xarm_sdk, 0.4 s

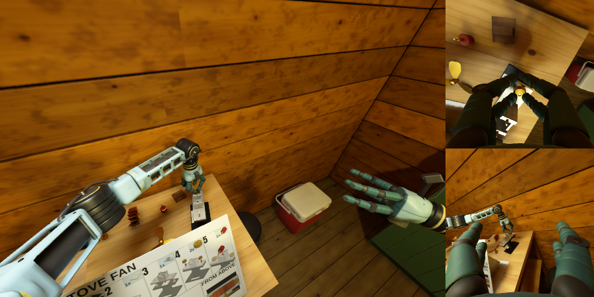R 438 -328 370, 60 80 -7, 73 -58 -37, 112, tips 19 -66 131, 19 66 131, -19 66 131, -19 -66 131. L 583 165 131, 0 0 -100, 74 -67 0, 6, tips 19 11 132, 19 -11 131, -19 -11 132, -19 12 131. Base. Camera 139 5 713, 78 5 -62, 7 -100 0
right.set_servo_cartesian([437.8, -328.3, 369.8, -100.7, -68.0, -26.7])
right.set_gripper_position(850)
right.move_thumb(18.6, -65.8, 131.2)
right.move_index(18.6, 65.7, 131.2)
right.move_middle(-18.6, 65.7, 131.2)
right.move_ring(-18.6, -65.7, 131.2)
left.set_servo_cartesian([582.9, 164.7, 131.3, 179.9, -0.1, 47.6])
left.set_gripper_position(43)
left.move_thumb(19.0, 11.2, 131.6)
left.move_index(18.6, -10.7, 131.3)
left.move_middle(-18.6, -11.5, 131.6)
left.move_ring(-18.6, 11.7, 131.3)
base.move(0.0, 0.0, 0.0)

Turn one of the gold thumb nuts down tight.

right.set_servo_cartesian([437.4, -328.5, 369.8, -100.7, -68.0, -26.7])
left.set_servo_cartesian([583.4, 162.7, 119.0, 179.9, -0.1, 42.0])
left.set_gripper_position(45)
left.move_thumb(18.9, 11.5, 131.5)
left.move_index(18.6, -11.0, 131.4)
left.move_middle(-18.6, -11.8, 131.7)
left.move_ring(-18.6, 10.8, 131.2)
base.move(0.1, 0.1, 0.0)
